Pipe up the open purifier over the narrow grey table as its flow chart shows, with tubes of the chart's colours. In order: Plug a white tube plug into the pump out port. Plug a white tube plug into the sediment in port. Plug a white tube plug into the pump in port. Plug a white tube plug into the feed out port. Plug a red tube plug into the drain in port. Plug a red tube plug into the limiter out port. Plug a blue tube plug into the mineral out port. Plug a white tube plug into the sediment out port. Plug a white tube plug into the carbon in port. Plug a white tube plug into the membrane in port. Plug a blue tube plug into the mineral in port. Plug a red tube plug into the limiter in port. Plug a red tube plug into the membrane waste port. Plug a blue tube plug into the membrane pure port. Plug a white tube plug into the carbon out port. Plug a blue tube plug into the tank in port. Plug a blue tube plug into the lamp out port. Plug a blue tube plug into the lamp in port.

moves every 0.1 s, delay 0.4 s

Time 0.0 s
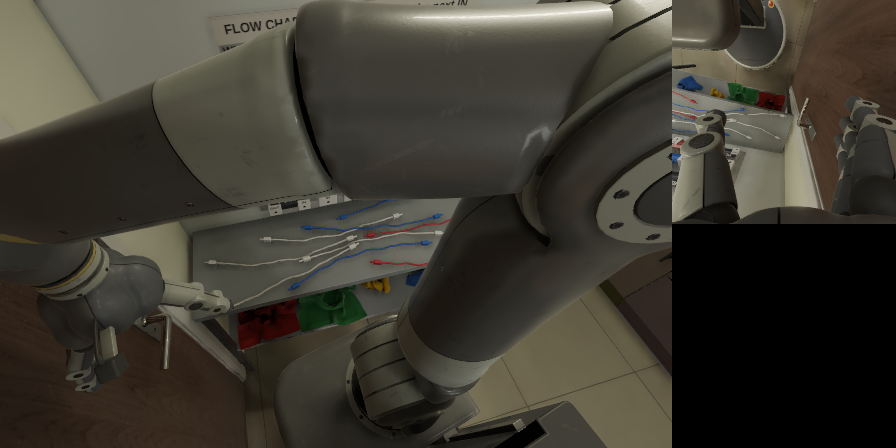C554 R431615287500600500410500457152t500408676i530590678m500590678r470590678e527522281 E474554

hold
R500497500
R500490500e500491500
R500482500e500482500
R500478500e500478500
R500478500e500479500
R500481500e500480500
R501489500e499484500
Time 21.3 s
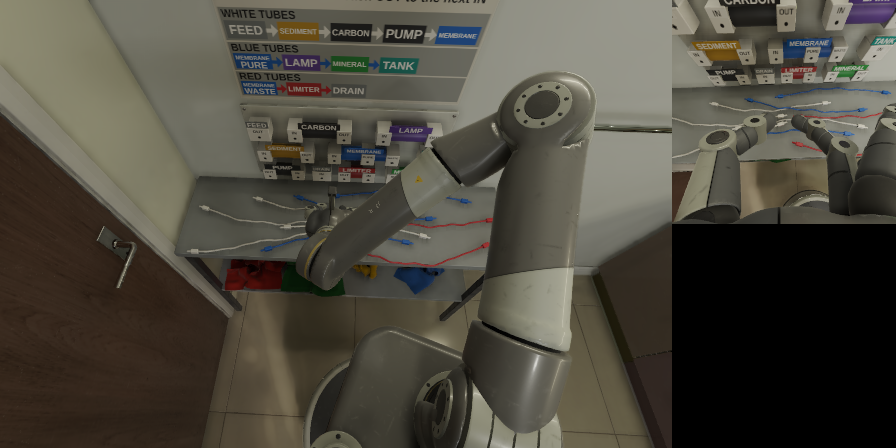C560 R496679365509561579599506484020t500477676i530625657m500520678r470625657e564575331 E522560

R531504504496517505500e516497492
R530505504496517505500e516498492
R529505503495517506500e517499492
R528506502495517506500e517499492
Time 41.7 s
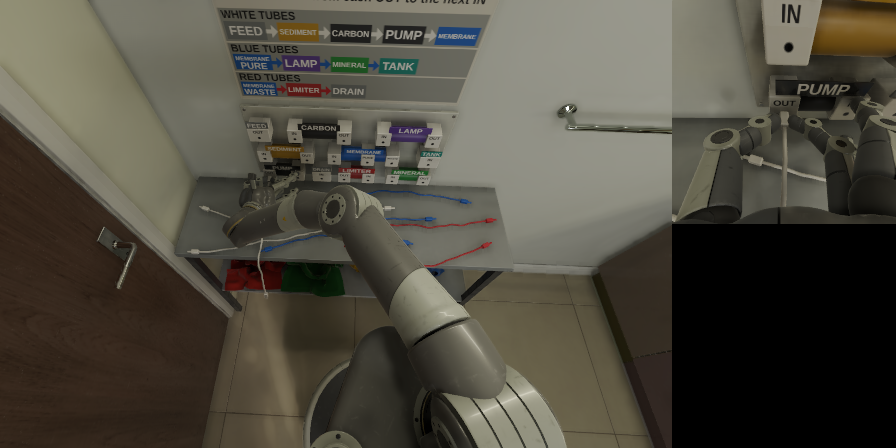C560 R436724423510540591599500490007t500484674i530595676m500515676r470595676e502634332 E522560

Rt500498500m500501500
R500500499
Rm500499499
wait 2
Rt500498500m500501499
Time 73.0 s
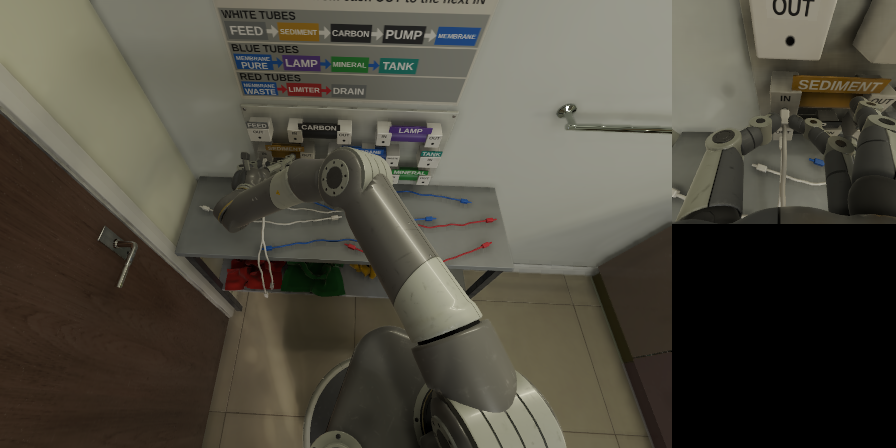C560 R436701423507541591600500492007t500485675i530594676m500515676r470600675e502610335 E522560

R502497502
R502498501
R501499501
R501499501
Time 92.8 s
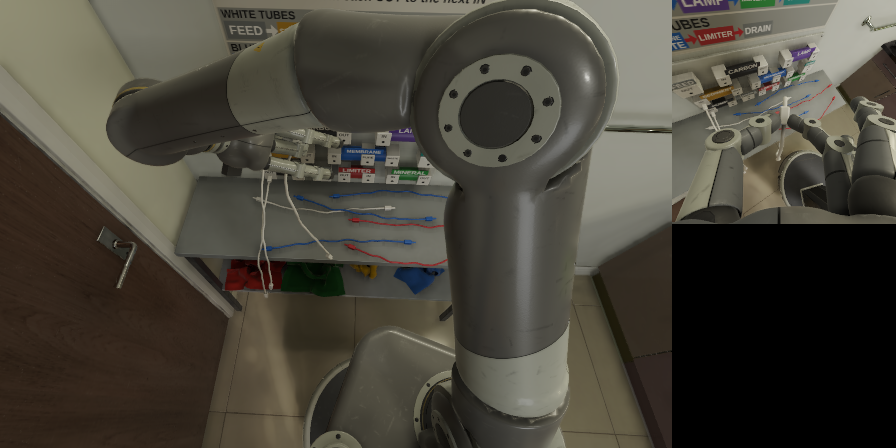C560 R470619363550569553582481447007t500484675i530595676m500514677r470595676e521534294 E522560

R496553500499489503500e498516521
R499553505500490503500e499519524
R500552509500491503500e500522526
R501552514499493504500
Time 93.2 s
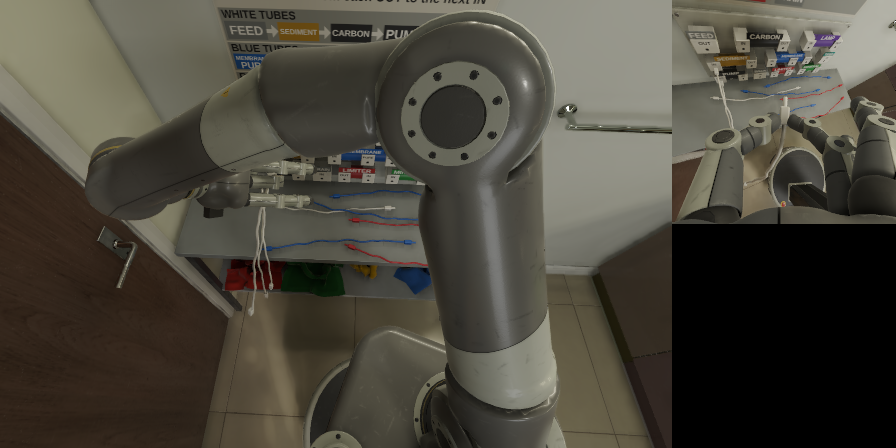C560 R458634352542571557590475465007t500484675i530595676m500514677r470595676e516538298 E522560

R502552517499493504500
R502549521500494505500e503529528
R502547525500495505500e506531529
R503546530500497505500e507533527
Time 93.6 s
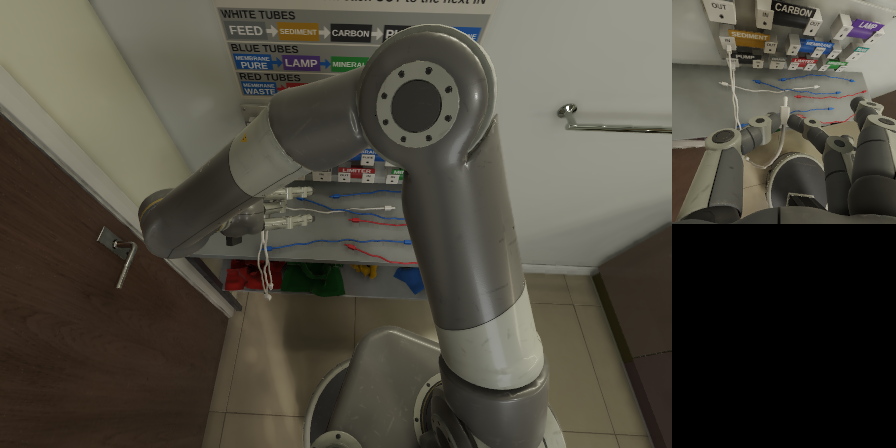C560 R457657354531572562595478479007t500484675i530595676m500514677r470595676e514547308 E522560

R504544533500498505500e509533525
R504541535500499506500e511532523
R505539537500499506500e512533522
R505538539500500506500e512535520
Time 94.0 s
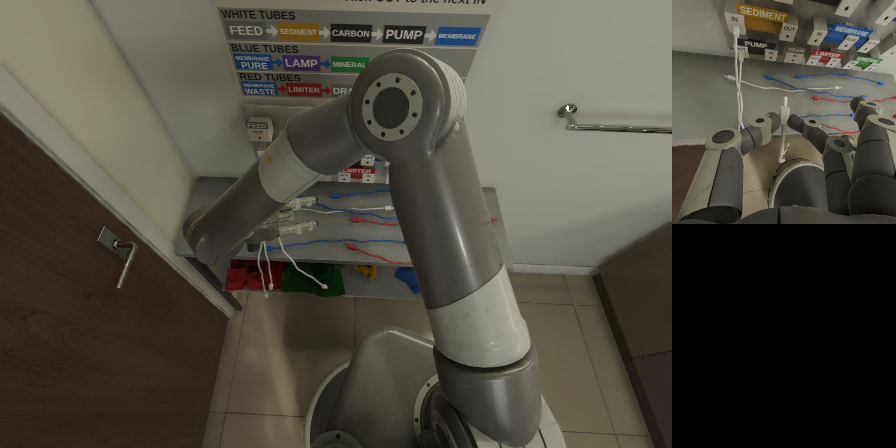C560 R457677361522574563597482486007t500484675i530595676m500514677r470595676e514560320 E522560

R505537540500500506500e511536518
R505536541501500505500e511535516
R506534543501500505500e510536514
R505529546500500504500e509533511
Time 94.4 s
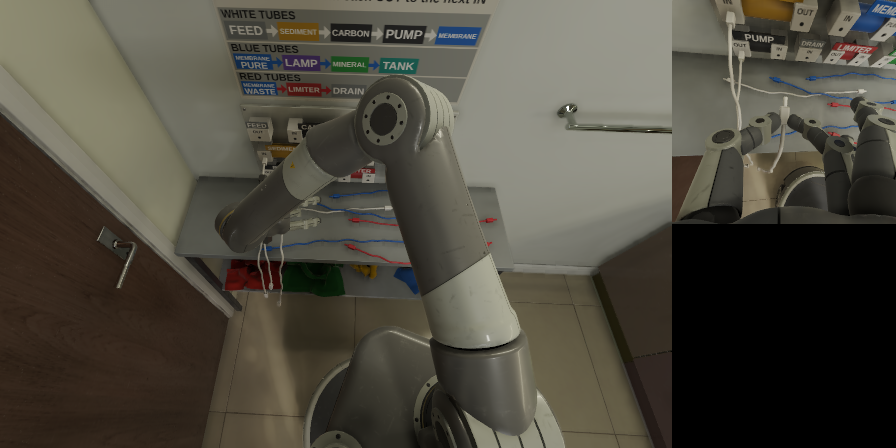C560 R457696375515576564599489489007t500484675i530595676m500514677r470595676e517575330 E522560

R505524547500500503500e507532509
R505516541e507524506
R504510533501500502500
R503504522
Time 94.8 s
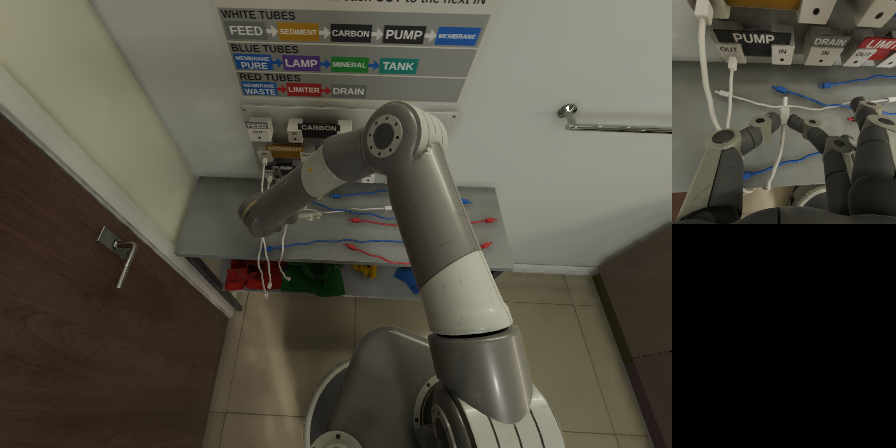C560 R459714395510577564599497488007t500484675i530595676m500514677r470595676e520591337 E522560

R502501512
R501500505
R501500502
hold
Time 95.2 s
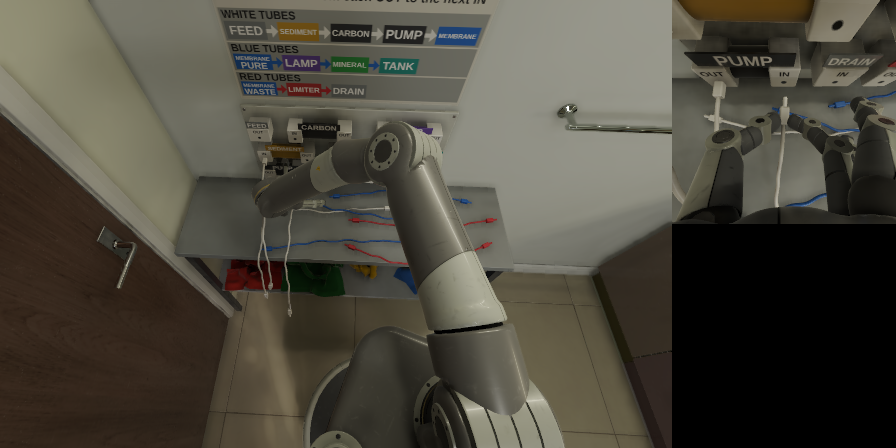C560 R460723412508577563599500488007t500484675i530595676m500514677r470595676e522603340 E522560

hold
hold
hold
hold
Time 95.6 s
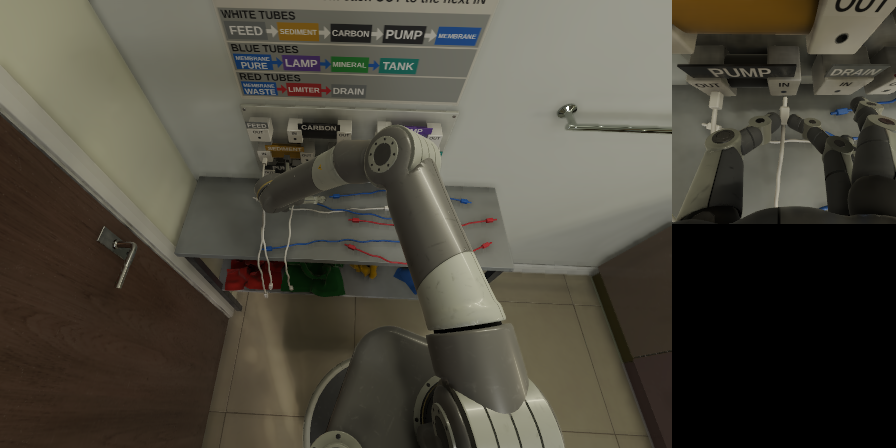C560 R461723416507577564599500488007t500484675i530595676m500514677r470595676e522604340 E522560

hold
hold
hold
hold
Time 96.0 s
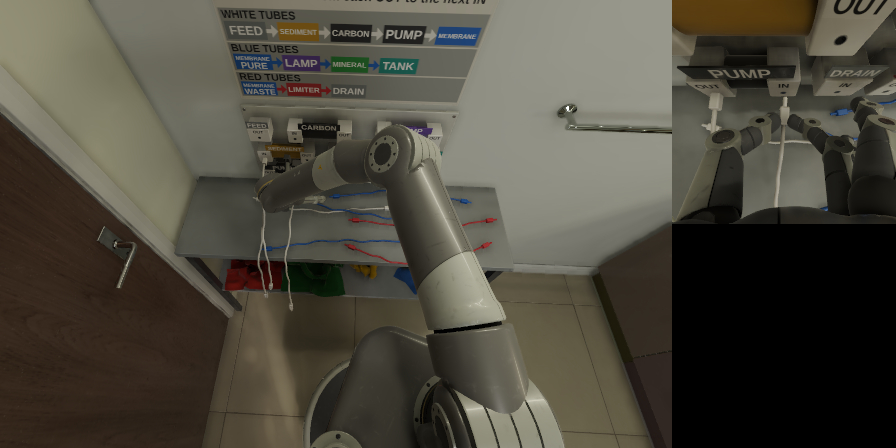C560 R461723416507577564599500488007t500484675i530595676m500514677r470595676e522604340 E522560

hold
hold
hold
hold
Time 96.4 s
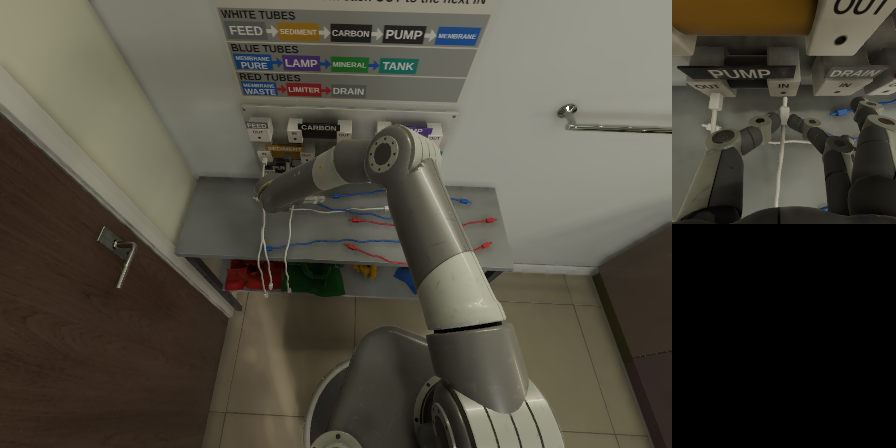C560 R461723416507577564599500488007t500484675i530595676m500514677r470595676e522604340 E522560

hold
hold
hold
hold
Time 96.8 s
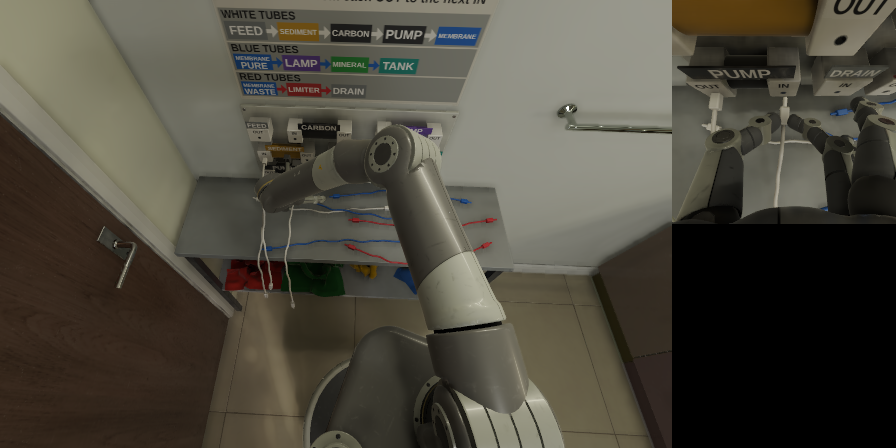C560 R461723416507577564599500488007t500484675i530595676m500514677r470595676e522604340 E522560

hold
hold
hold
hold
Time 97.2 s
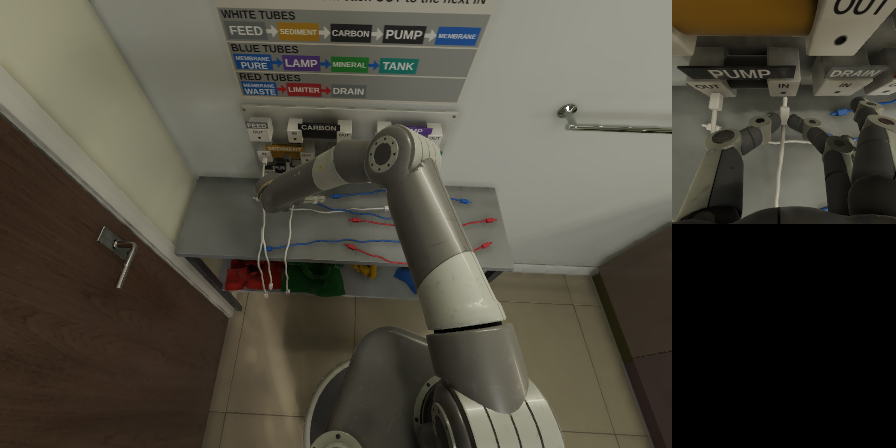C560 R461723416507577564599500488007t500484675i530595676m500514677r470595676e522604340 E522560

hold
hold
hold
hold
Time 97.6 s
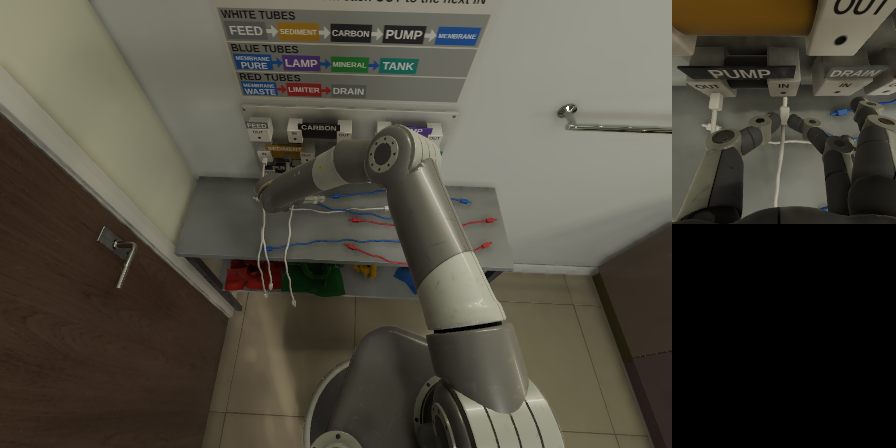C560 R461723416507577564599500488007t500484675i530595676m500514677r470595676e522604340 E522560

hold
hold
hold
hold
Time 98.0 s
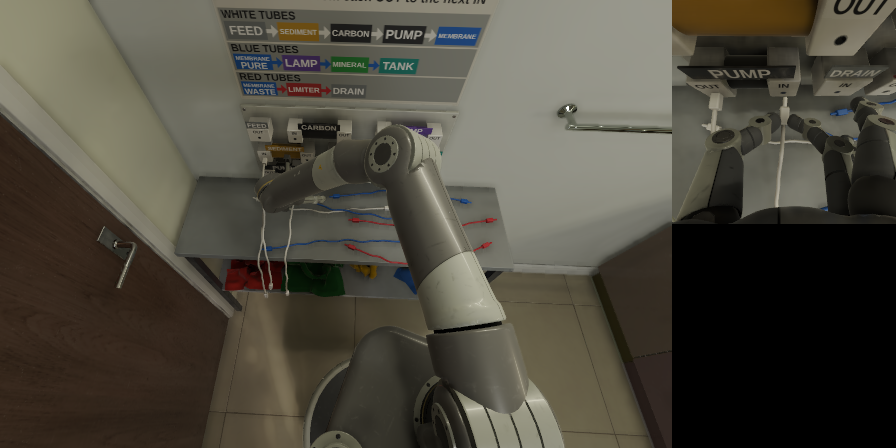C560 R461723416507577564599500488007t500484675i530595676m500514677r470595676e522604340 E522560

R499501503496501500500
R498503506493501501500
R498502506495501501500
R500501505
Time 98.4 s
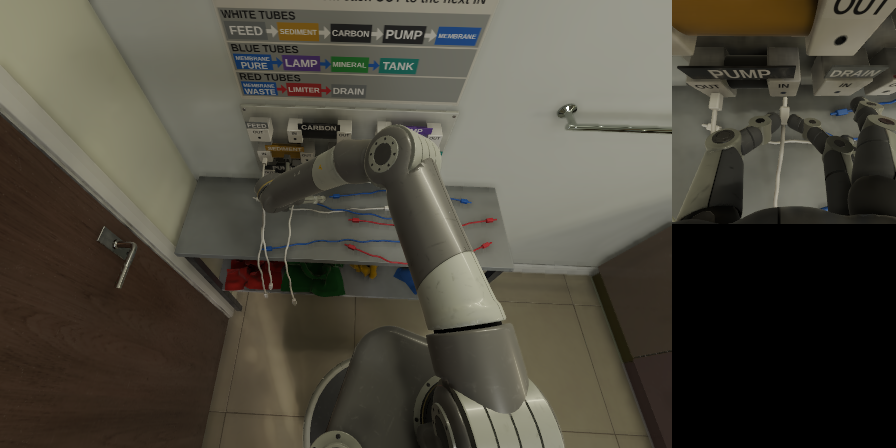C560 R461723416507577564599500488007t500484675i530595676m500514677r470595676e522604340 E522560

R500500504
R501499505
R501498504
R500498502
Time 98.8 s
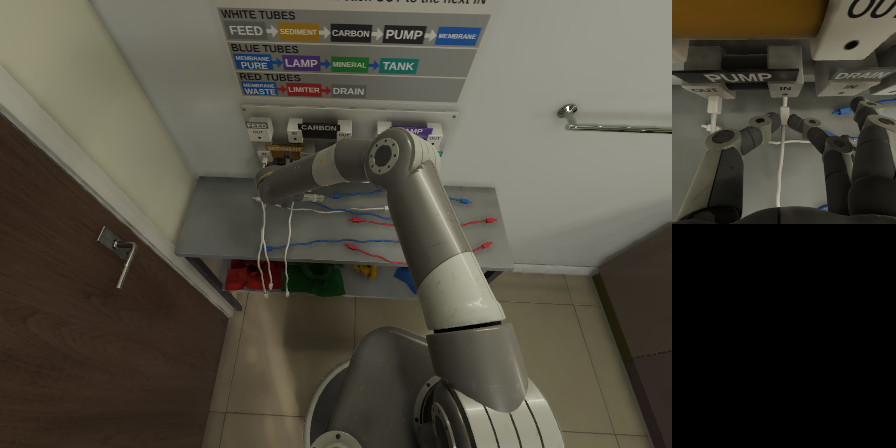C560 R460724418508581558599500487007t500484675i530595676m500514677r470595676e522606340 E522560

R500497502
R500497502
hold
R501498502
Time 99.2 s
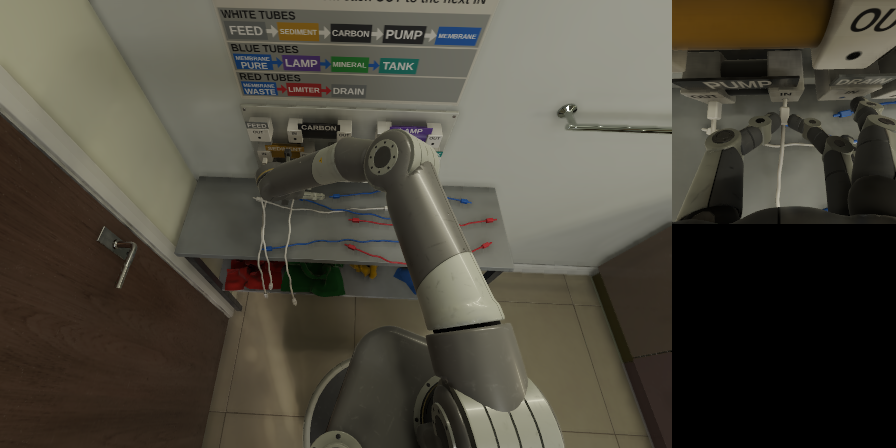C560 R460724419507581558599501486007t500484675i530595676m500514677r470595676e522607340 E522560

hold
hold
hold
hold
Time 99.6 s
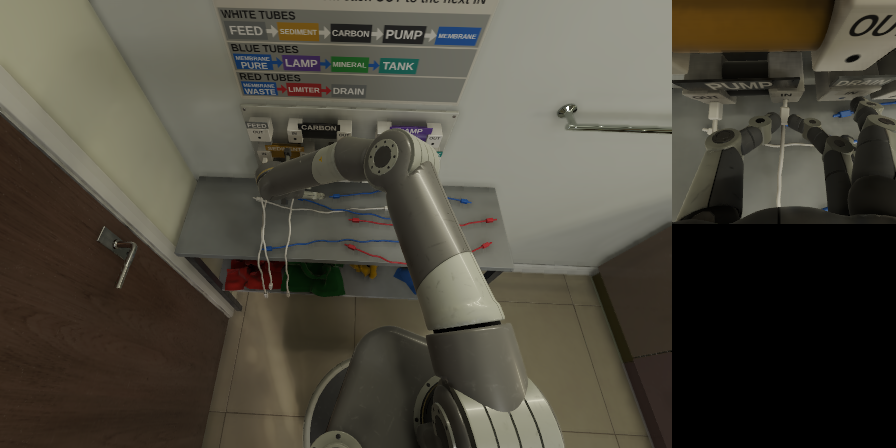C560 R460724419508581558599500486007t500484675i530595676m500514677r470595676e522607341 E522560

hold
hold
hold
hold
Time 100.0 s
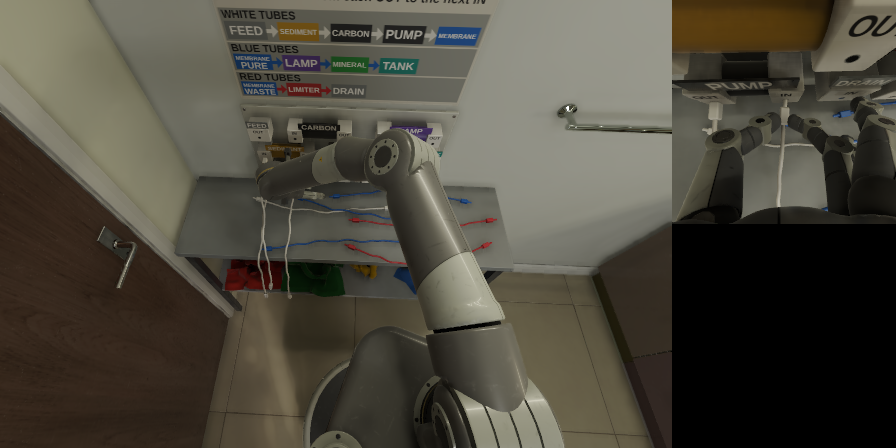C560 R460724419507581558599501487007t500484675i530595676m500514677r470595676e522607341 E522560

hold
R501498500508499499500
R502498498515499498500
R501498498518499497500
